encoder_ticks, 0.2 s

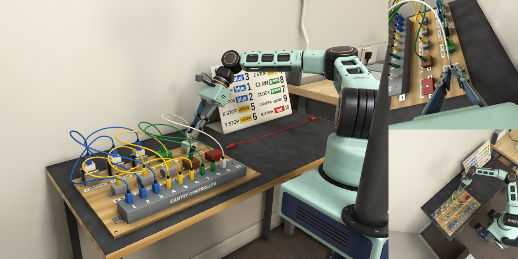R joints 54 83 85 87 -47 68 -68, 574 63 79, -2 63 -78, 100 3 -1, 16. Torso joints 307. Base. Camera -309 676 514, 76 -53 -37, -58 -82 -1
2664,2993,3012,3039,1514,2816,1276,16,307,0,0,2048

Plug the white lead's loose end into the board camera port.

2661,2995,3005,3039,1508,2813,1276,0,306,0,0,2048
